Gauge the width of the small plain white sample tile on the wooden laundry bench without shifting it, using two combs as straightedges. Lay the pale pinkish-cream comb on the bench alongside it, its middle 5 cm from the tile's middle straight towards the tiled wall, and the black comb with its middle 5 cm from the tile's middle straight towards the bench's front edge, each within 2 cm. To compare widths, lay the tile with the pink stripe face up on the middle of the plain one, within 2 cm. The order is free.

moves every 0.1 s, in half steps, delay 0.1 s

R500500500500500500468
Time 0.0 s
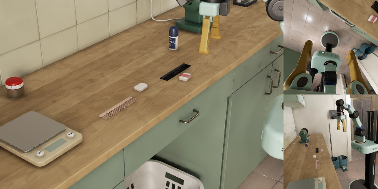C528 R548624557500600500541500591100e591592550

R498502506499500502500
R498506516501500504500
R495516534504502507500
R493526552507502512500
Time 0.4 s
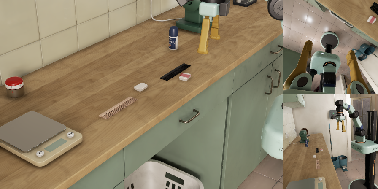C528 R548625560498600500541500591099e592591550

R488534569508502517500
R487540581508502517500
R486544587510502517500
R486546587510502517500
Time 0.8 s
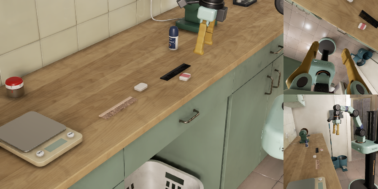C528 R545633575487599505542501591068e598589553

R486548585510502517500
R486550585510502517500
R486550585510502519500
R487552583511502520500
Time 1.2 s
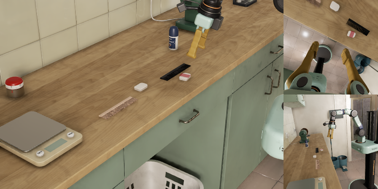C528 R542643593475596511543501590068e599589557

R487556581512502518500
R488558579510502517500
R488560579510502517500
R489562576510502517500
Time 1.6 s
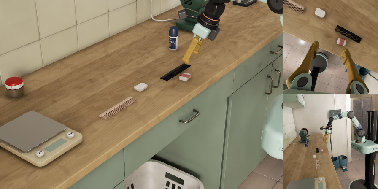C528 R540654608464592517544501590068e597592563

R489562567510502517500
R489558557510502517500
R493548542509504513500
R497532526508502508500
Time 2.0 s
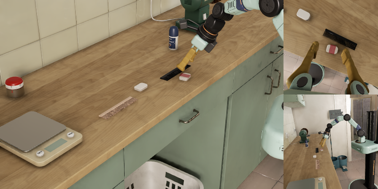C528 R538668624453585523545501589068e595598572

R499516512505502505500
R499506504
hold
hold
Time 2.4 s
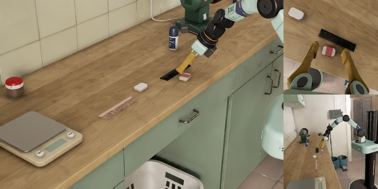C528 R537672626450583526546500589068e594599575

hold
R500506500
R502516499
R502524499
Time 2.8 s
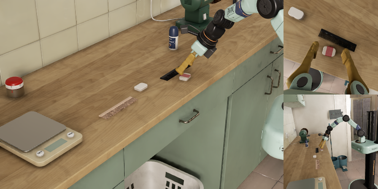C528 R537673626450583526546500589068e594600575

R502528501
R500528500
R500524500500500500469
R500516500
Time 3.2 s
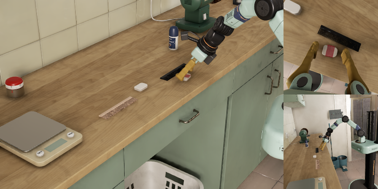C528 R538678626450583526546500589068e593601576

R500508500
hold
hold
hold
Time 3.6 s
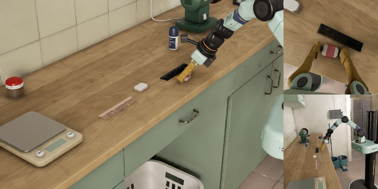C528 R537680626450583526546500589047e592602577

hold
hold
hold
R500490500
R498480499
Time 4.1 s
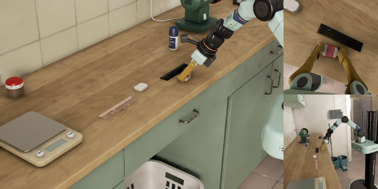C528 R538680626450583526546500589044e592602577

R487464495500502500500
R472454487500504500500
R451458475500506500500
R430470465500508500500
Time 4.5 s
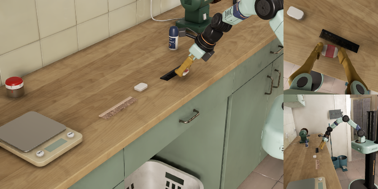C528 R535673625451583527548500588044e592600574

R419482460499510502500
R415490461499510502500
R415496459499510502500
R419502460499510502500
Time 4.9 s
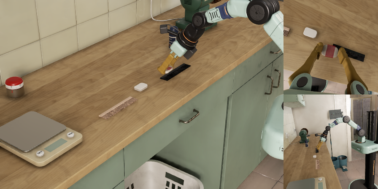C528 R518668617453583530553499585044e584603570

R427508464499510502500
R436512469499508502500
R456512478498506501500
R474508487498504501500
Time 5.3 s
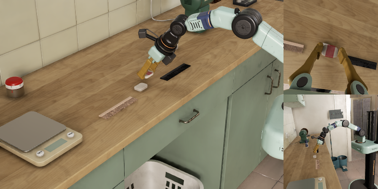C528 R504669610455583534559499581044e574612567

R489504495
hold
hold
R500506500
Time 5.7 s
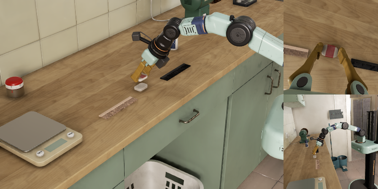C528 R499671607456583534561500579044e571616566

R500512500
R500520500
R502524501
R500524500
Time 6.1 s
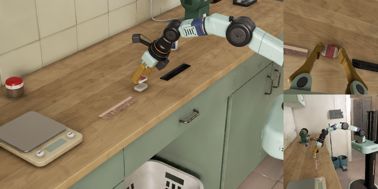C528 R499673607456583534561500579044e571617566

R500518500
R500512500
R502506501500500500511
R500504500
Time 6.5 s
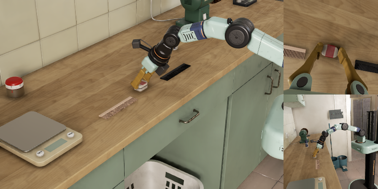C528 R499677607456583534561500579044e570618567

R500500500
hold
hold
hold
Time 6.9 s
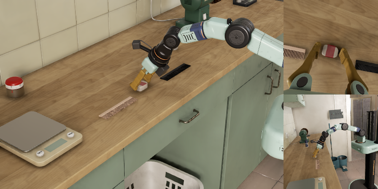C528 R499678607456583534561500579055e570618567

R500494500
R500484500500498500500
R497470495502492501500
R493460486502486501529
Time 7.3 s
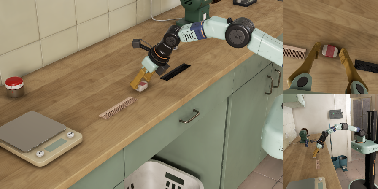C528 R499676607455583534560500580055e571617566

R486462467501474502500
R476470450501462502500
R471480439501454504500
R470492434501452504500
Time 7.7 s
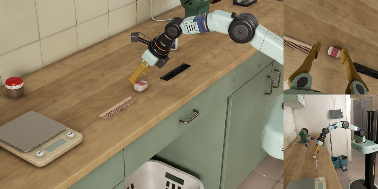C528 R496669601449582526545499589067e572613565

R469502436501452504500
R471508437499452504500
R475514444499452504500
R479518453499456504500
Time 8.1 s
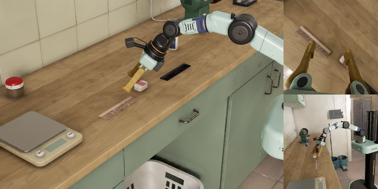C528 R489668587441580507511499599084e571614564

R486518467499466504500
R492514481499478504500
R498506493498490501500
hold
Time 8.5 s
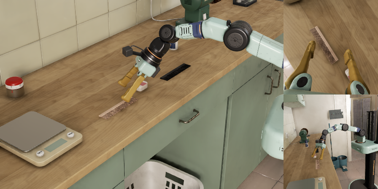C528 R486672579439579491485499599084e569619565

R500500500500500500500
hold
hold
R500508500
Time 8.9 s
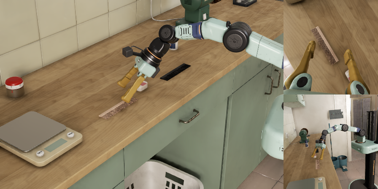C528 R486672579439579490484500599084e569620565

R500516500
R500526500
R500530500
R500528500
